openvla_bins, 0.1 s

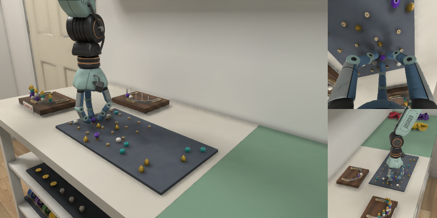R -212 22 691, -3 93 35, -100 -2 -3, 24, tips 0 -20 147, 17 10 147, -17 10 147. Base. Camera 303, 4 -94 -35

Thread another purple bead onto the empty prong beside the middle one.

128 129 129 128 128 128 42 128 128 128 128 128 128 128 128 128 128 128 128
